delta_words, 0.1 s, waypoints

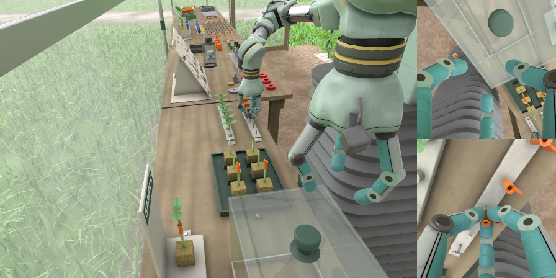R 129 497 941, 0 100 0, 100 0 9, 5, tips 0 -11 148, 9 4 147, -9 5 147. L 153 250 276, 0 100 0, -100 0 -9, 54, tips 0 35 147, 30 -18 147, -31 -17 147. Base. Camera 539, -4 54 84, 100 7 0

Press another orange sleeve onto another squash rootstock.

R left 1 up 30 near 18 ccw 8 close 5t500505498i494498497m505496497 L near 1 tipaway 0 open 1t500500500i500500500m499499499 B500500500
